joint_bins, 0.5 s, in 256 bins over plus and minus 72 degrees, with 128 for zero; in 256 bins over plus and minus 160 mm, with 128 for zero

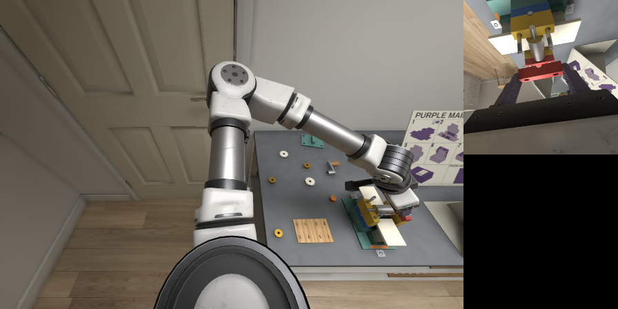R joints -6 107 100 123 106 42 137, 491 -462 184, 4 -61 -79, 100 8 0, 75. Torso joints 683. Base. Head 0 50. Camera 247 0 670, 64 0 -77, 0 -100 0

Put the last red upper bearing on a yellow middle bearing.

124 128 128 130 126 125 135 151 128 128 128 128 128 128
